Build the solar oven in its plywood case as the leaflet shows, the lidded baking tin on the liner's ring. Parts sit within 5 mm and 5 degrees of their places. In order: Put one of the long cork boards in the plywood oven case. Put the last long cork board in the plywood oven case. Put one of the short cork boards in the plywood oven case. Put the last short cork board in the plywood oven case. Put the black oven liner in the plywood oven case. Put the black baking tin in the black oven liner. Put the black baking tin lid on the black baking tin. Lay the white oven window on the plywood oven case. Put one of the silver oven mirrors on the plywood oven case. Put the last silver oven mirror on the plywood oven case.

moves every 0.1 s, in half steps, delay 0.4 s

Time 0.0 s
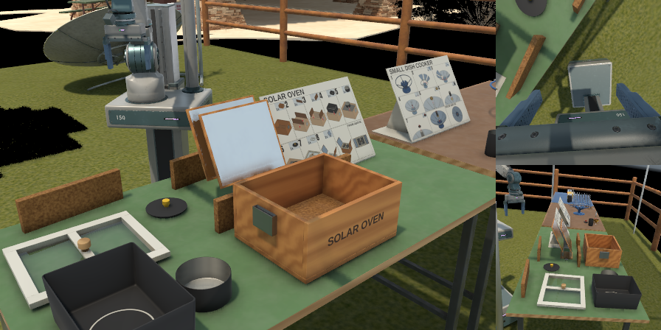C523 R408575622500600499401500515110e399489705

hold
R500494500
R500480500e500482500
R500464500e500464500
R500454500e500454500
R500458500e500456500
R500468500e500462498
R500484500e500478498
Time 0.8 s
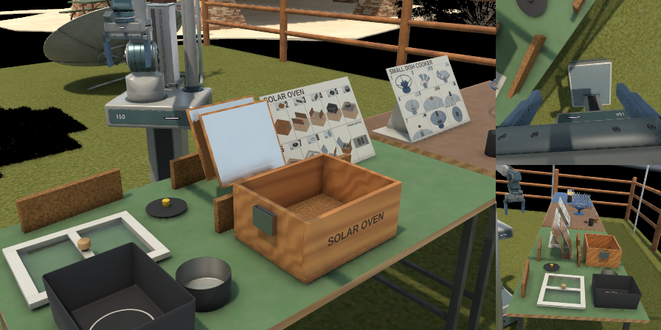C523 R408572621500600499401500515110e399488705

hold
hold
hold
hold
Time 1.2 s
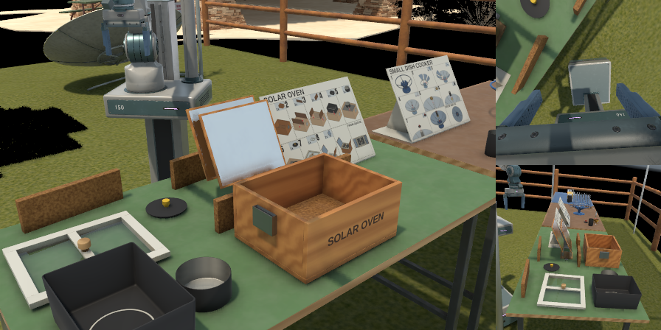C523 R408565622500600499401500515110e399478705

R526492504500506500460
R556492507500514500460
R583516510500520500460
R593546512500522500464
R593570514500524500500
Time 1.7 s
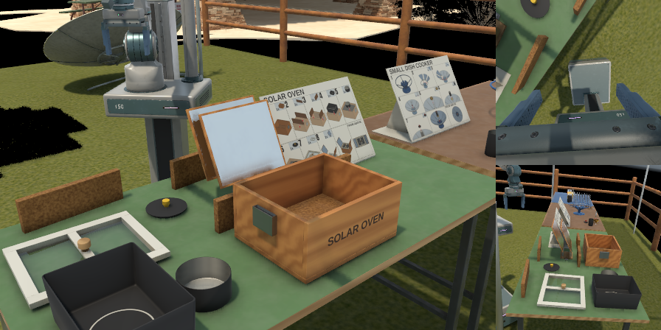C523 R408565622500600499401500515108e399478705

R589578515500524500500
R583584514500524500500
R581586512500522500500
R579586512500522500500
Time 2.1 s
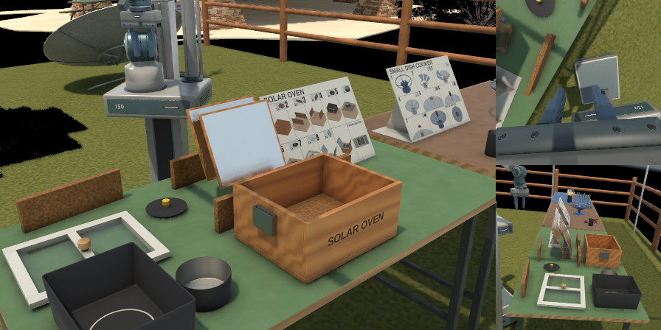C523 R422568623500600499404500527034e401479703

R579588514500522500500
R577588513500522498500
R577588513500522498500
R575588513500522500500
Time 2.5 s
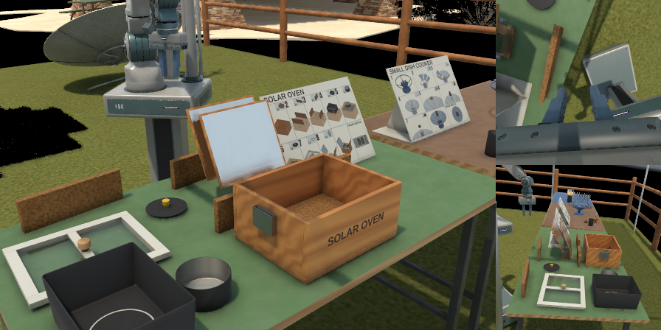C523 R442587626499600499410500545034e408482690

R575590515500520500500
R575592515498518500500
R569590514498518500500
R560578514498514500500
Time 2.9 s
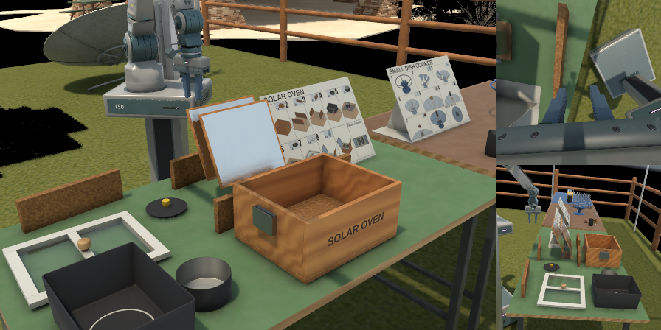C523 R458606629500600500419500558034e420488678

R549566512500512498500
R541558511500508498500
R535552510500506500500
R523532508
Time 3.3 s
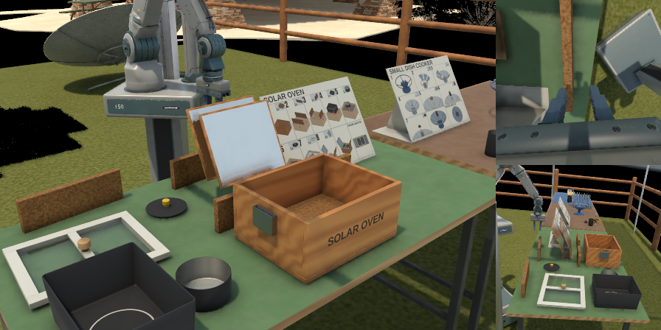C523 R473624632499600500427499569034e435498669

R510512504
hold
hold
R475506478500502498500
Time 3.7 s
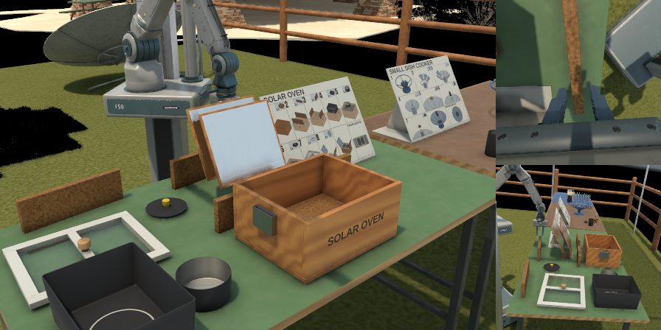C523 R482636635499600500431499572034e444505666

R453512457
R438516447
R445518452
R457524464
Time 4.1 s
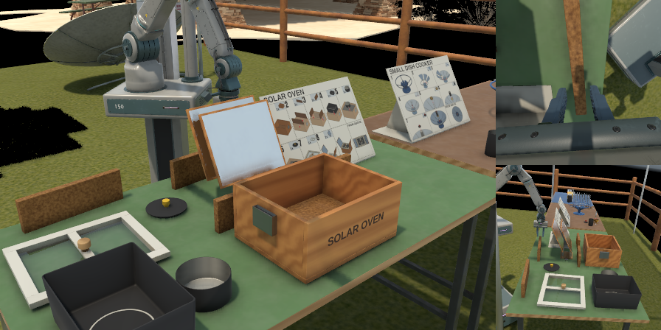C523 R482637635500600500431500572034e444505666

R468532472
R473534477
R477532480
R486520487
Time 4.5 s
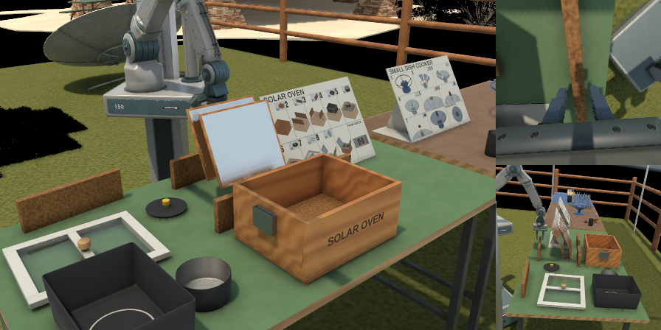C523 R471640624500600500432500573034e438508658

hold
hold
hold
R500500500500500500466
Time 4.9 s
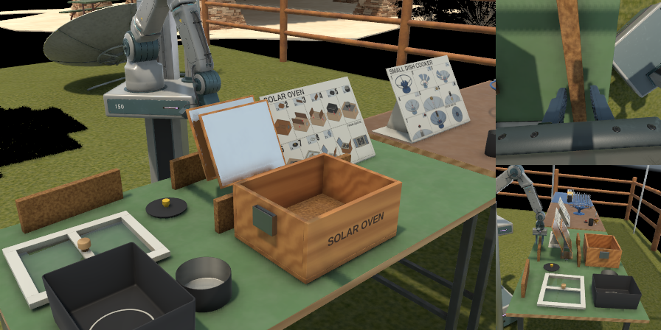C523 R466646620500600500432500573034e437512654

hold
hold
hold
R500496500
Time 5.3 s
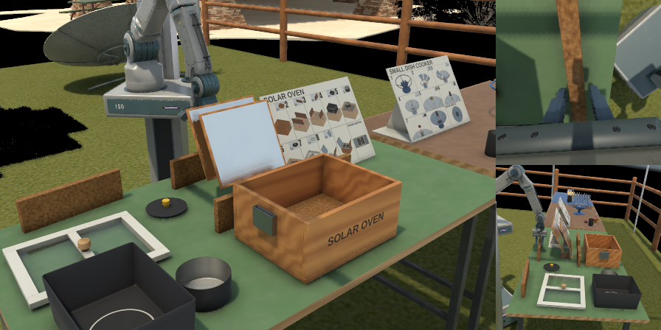C523 R465647620500600500432500573034e437512653

R498476498
R497448495500502500500
R490422488500504500500
R485406481500506500500
R482396473500508500500
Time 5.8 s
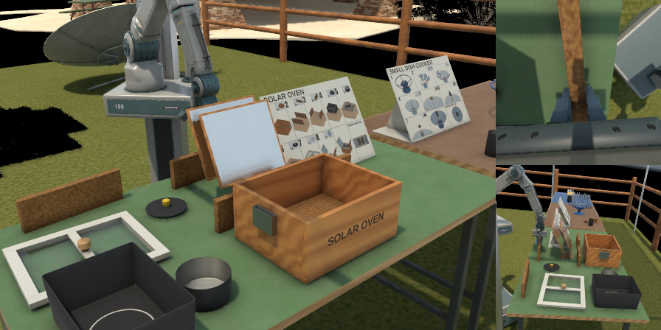C523 R465647620500600500432500573019e436511654

R481392470500508500500
R481392470500506500500
R481392470500504500500
R483392471
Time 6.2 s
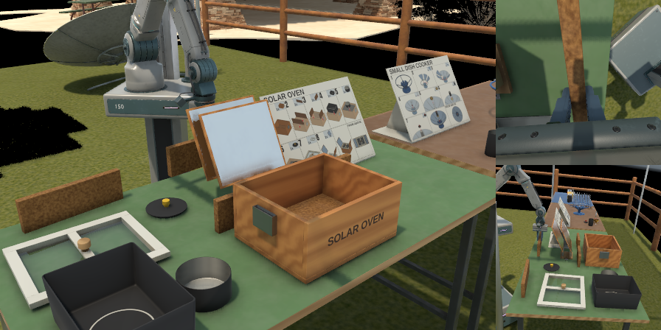C523 R463631617500600500434500575019e429501661

R485390467500504500500
R488392463
R491396458500506500500
R496406453500508500500
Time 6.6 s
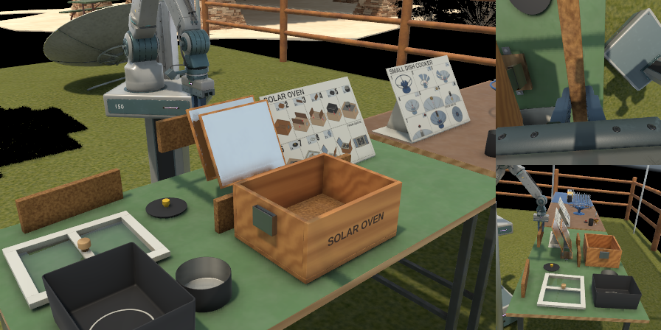C523 R459608611500600500437500578019e421493669

R501416449500510500500
R505428448500512500500
R507440446500512502500
R509450449500512502500
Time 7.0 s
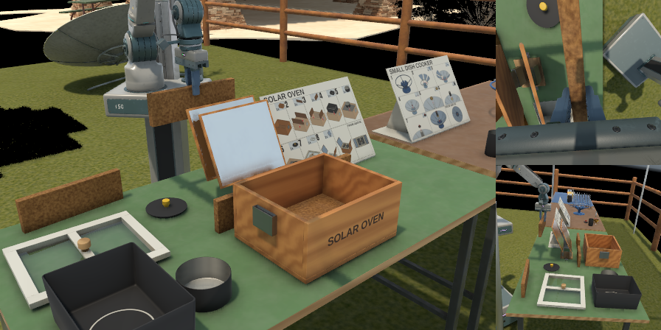C523 R457589604500600500439500579019e418490672

R510458453500510500500
R507474471
R502490488498504500500
hold
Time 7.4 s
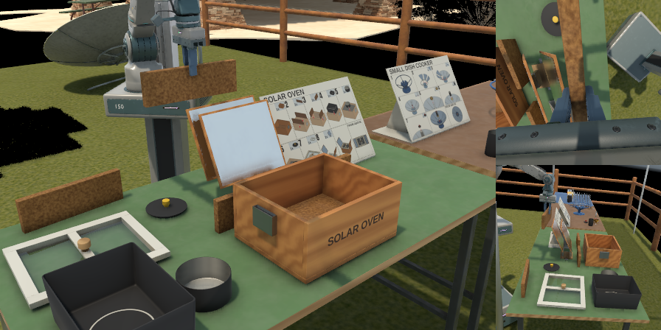C523 R458572592500600500446500584019e420493667

R500500502500500500500
hold
hold
hold
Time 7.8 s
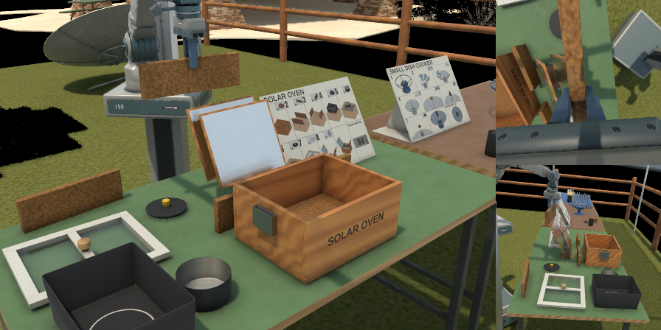C523 R459568587500600500450500587019e421495665

B506500505
R500498500 B516500515
B529501528
R503502496 B541501539
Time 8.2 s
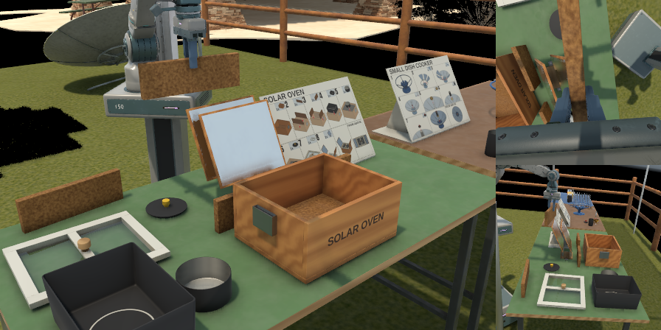C523 R459568587500600500450500587019e421495665

B551502547
B559503553
B564504560
R502500500 B568504562
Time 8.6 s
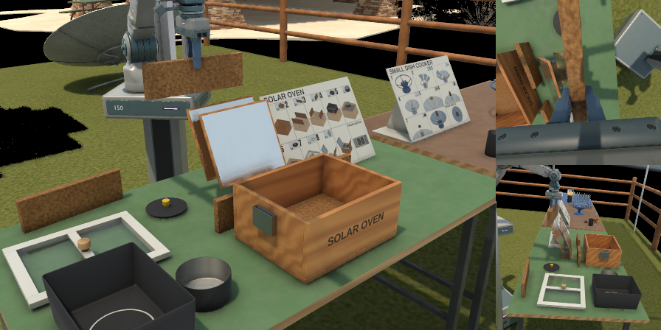C523 R465567583500600500446500584019e424495656

B569504562
B568504561
B565504559
B560503554
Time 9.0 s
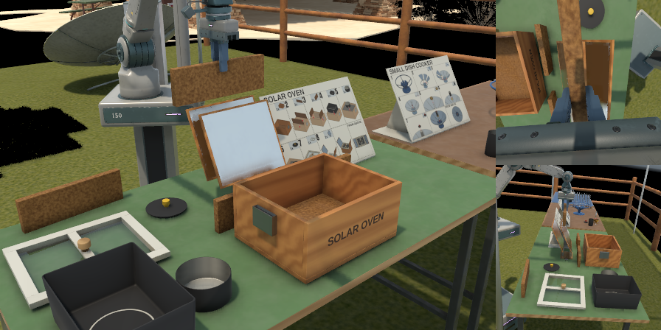C523 R483568572500600500435500576019e430495641

B552503546
B542502537
B531501528
R498496502 B520501516
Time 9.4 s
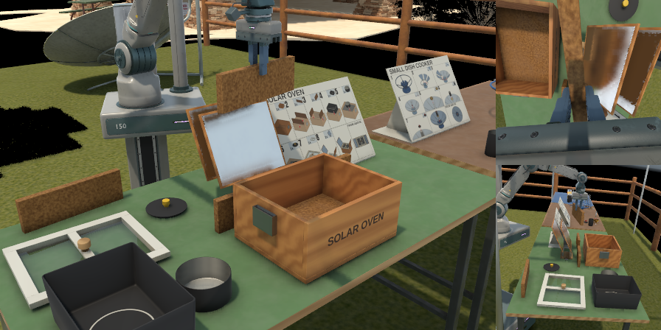C523 R508568561500600500422500563019e444495620

R494496499
hold
hold
hold
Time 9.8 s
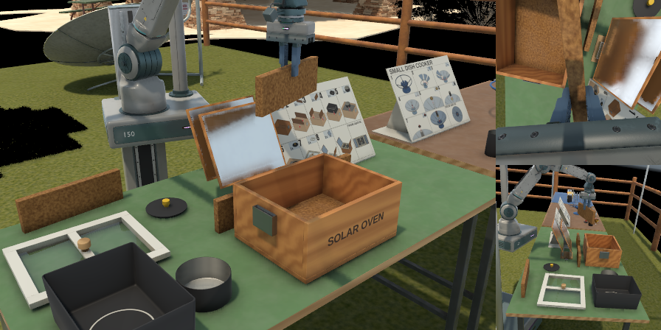C523 R526568556500600500415500553019e456495606

hold
hold
hold
R512522488 B500500500
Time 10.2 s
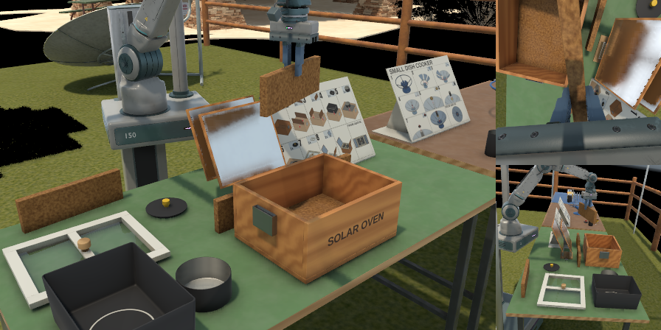C523 R526567556500600500415500553019e456495606

R526546476500502500500
R532558469
R531552473500502500500
R531556471498504500500
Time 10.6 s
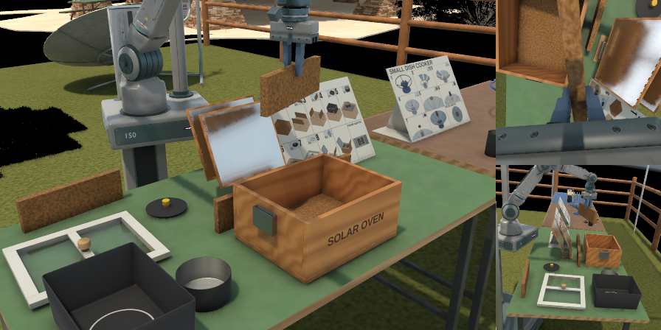C523 R527568556500600500415500553019e457496605

R534564465
R534562465500502500500
R527550470500502498500
R522540477
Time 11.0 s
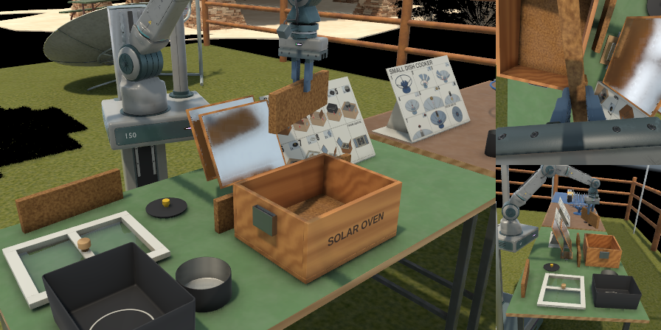C523 R532578550500600500416499554019e462502601

R520538479500502500500
R522538477500502500500
R520536479
R510520488
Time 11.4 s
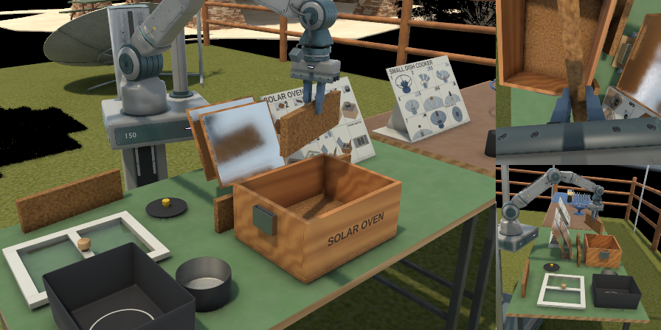C523 R540591543500600500417500556019e471514594

hold
hold
hold
R474506483
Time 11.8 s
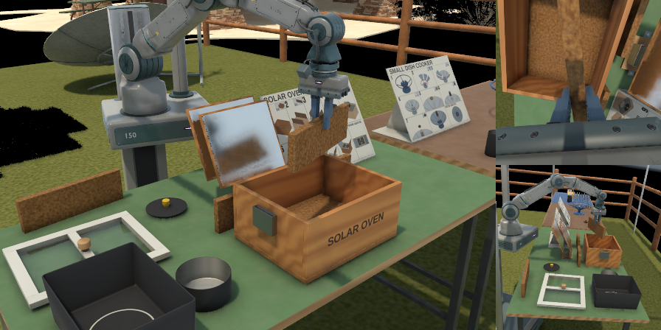C523 R544599539500600500418500557019e475521590

R450514469
R438520461498502498500
R443528464
R465544478
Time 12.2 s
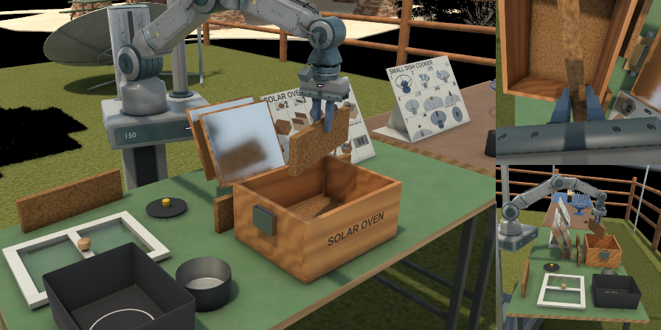C523 R544599539500600500417500556019e474520590

R485560491
R496574499502502502500
R500580502503502505500
R499586504505504507500
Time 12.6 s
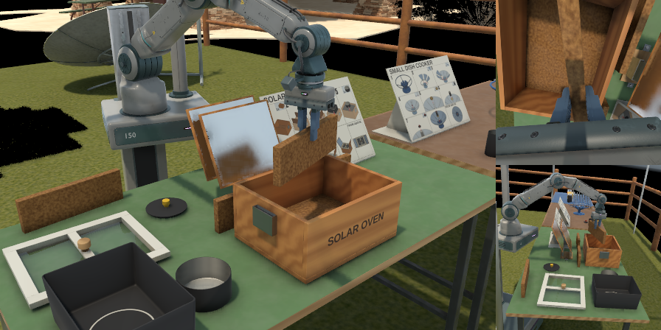C523 R533603532501600499418501557019e470517588

R497588506507508507500
R490572512507516507500
R485550518507524507500
R482530523509530510500
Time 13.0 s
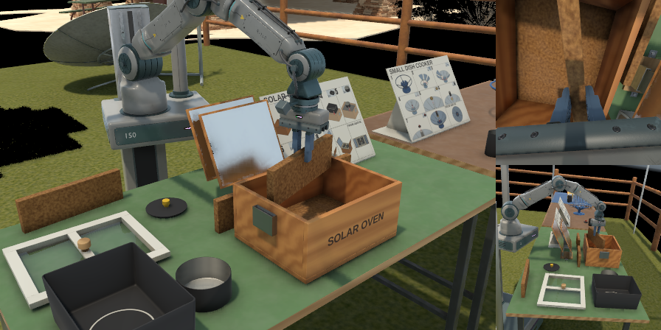C523 R531617531499600501418499558019e472523584

R480524525509532510500
R480518525507524507500
R482514523503514505500
R485510518
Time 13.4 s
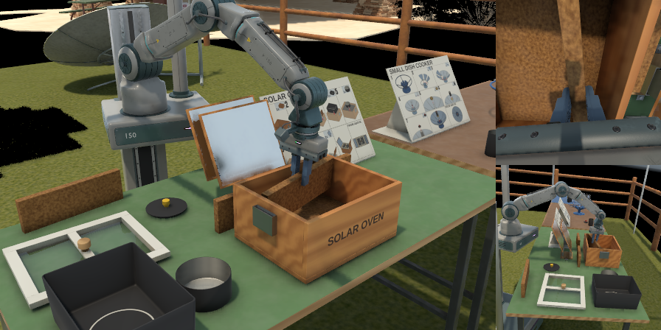C523 R529633534494600507427491568019e477533582

R490512512500502500500
R493508507
hold
hold
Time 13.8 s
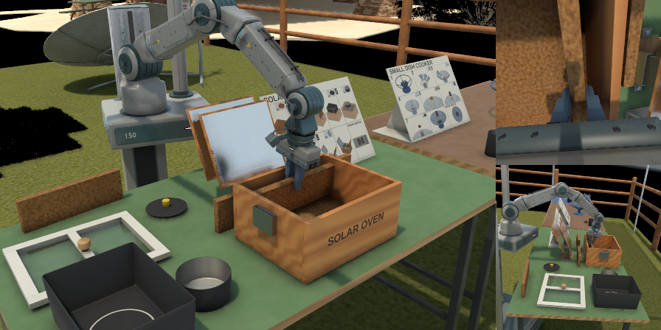C523 R526637538491599512438485577019e477533582

hold
R498502502502500500510
R498502502502500500505
hold
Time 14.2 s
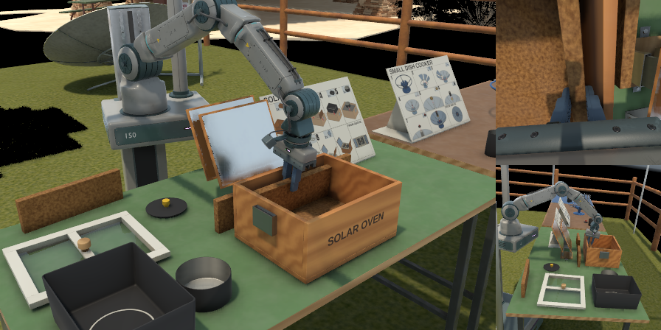C523 R525639540491599512439486578019e477531583

R497498504500500500500
R498488500
R500466498
R505444495
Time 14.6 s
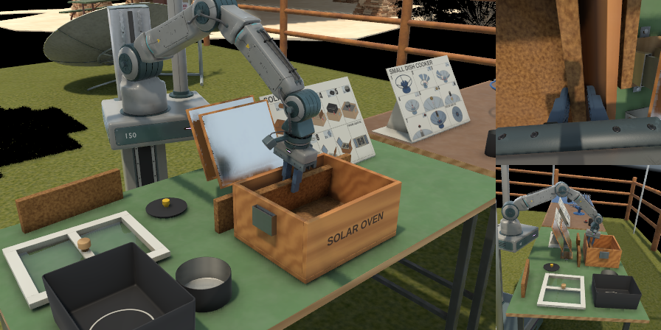C523 R525639539491599512439485578023e477532583

R508430491
R493434491500500500510
R468444499
R436454505
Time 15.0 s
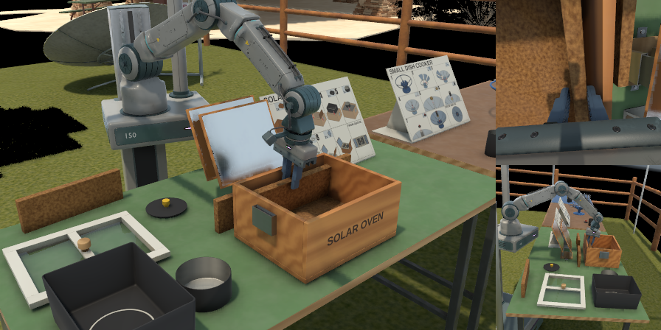C523 R525635539491599512439485578024e476530583

R411460509500498500500
R396468513e435426513
R390474516500498500500
R387482519500498500500
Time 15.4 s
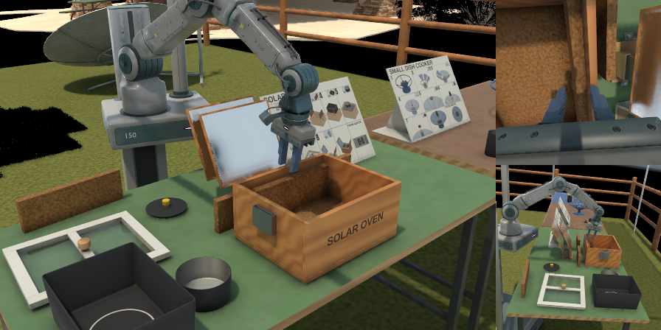C523 R519621538491599512439485578034e470520586

R387490521500498500500
R388498523500498500500
R388502523500496500500
R388504523
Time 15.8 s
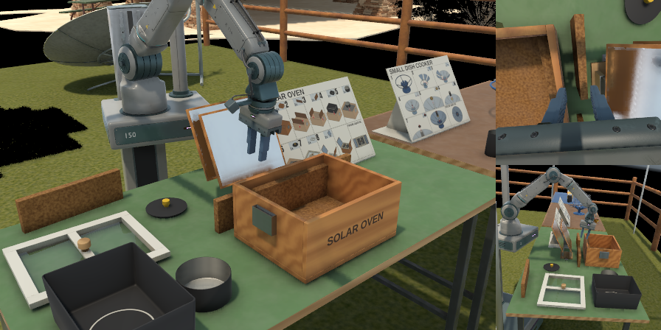C523 R497616541491599511438486577034e457505589

R388506523500496500500
R390510526
R390514526500496500500
R392516528498496500500
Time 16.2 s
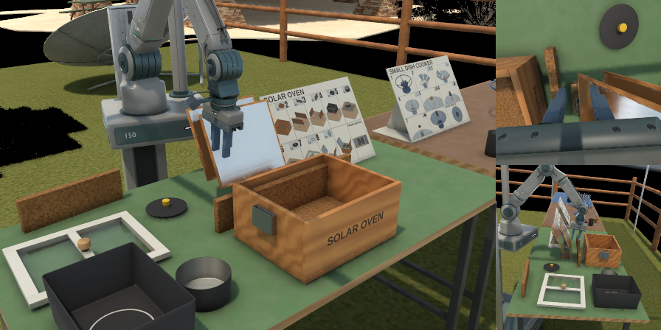C523 R474616546492599511436486576034e446497593

R392518528
R391520530500498500500
R393522530500498500500
R395526533500498500500
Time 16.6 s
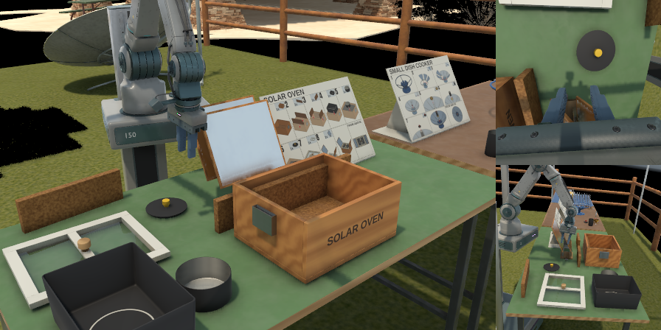C523 R454618550492599510434487574034e438493595

R397528533500498500500
R397530533
R397532535500498500500
R398534537
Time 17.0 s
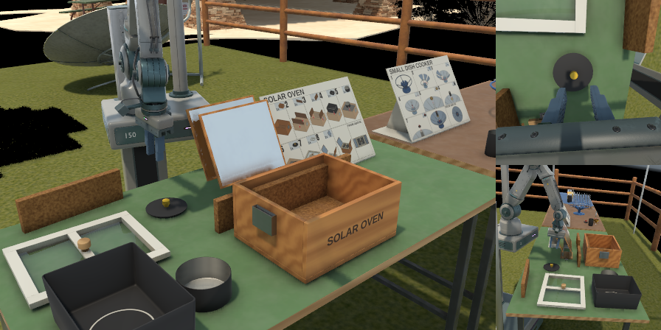C523 R432623556492599509433488573034e429490596

R400534538
R409534533
R426528528
R450520518
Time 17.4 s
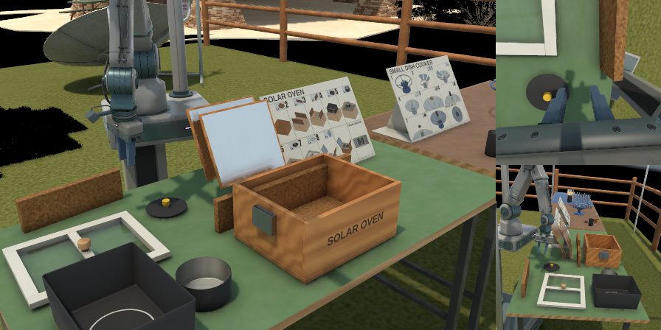C523 R408630564492599509432488572034e417490592

R478508508
hold
hold
hold
